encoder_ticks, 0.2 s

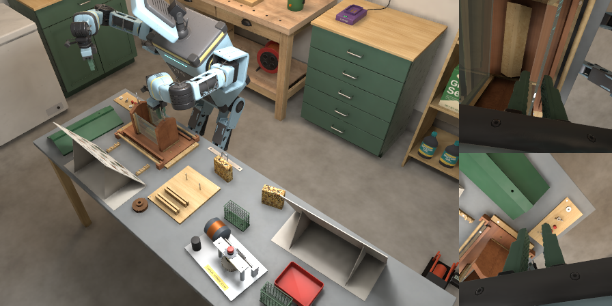R joints 144 72 -100 115 -74 103 76, 408 -375 317, 0 0 -100, -54 -84 0, 19. L joints 127 13 -107 126 -88 71 20, 307 17 145, 0 0 -100, -100 0 0, 17. Torso joints 431. Base. Camera 1178 1343 1440, -50 -49 -72, -68 73 -3
3687,2866,911,3351,1209,3222,2915,19,3489,2200,831,3480,1050,2860,2280,17,431,0,0,2048

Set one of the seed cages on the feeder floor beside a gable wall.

3665,2812,914,3343,1200,3189,2941,24,3516,2214,867,3484,1097,2882,2265,17,431,0,0,2048
